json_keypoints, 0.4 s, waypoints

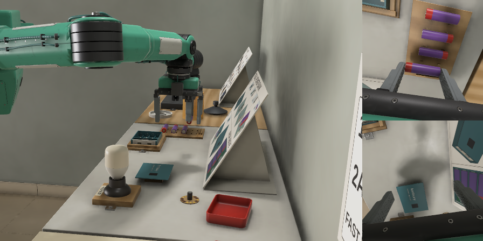R 595 -274 152, 0 0 -100, 92 -39 0, 110. L 728 37 78, 1 1 -100, 39 92 1, 64. Camera 265 -1423 460, 27 93 -25, 96 -28 2
{"right": {"points": [594.9, -274.0, 271.9, 534.7, -249.0, 152.0, 654.5, -299.4, 151.8]}, "left": {"points": [727.4, 36.1, 198.4, 744.6, 75.8, 78.9, 712.1, -1.4, 78.0]}}

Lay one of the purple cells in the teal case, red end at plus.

{"right": {"points": [594.6, -273.9, 271.8, 534.5, -249.0, 151.8, 654.3, -299.5, 151.8]}, "left": {"points": [632.4, -10.4, 204.0, 646.5, 24.6, 84.2, 617.8, -43.7, 83.7]}}
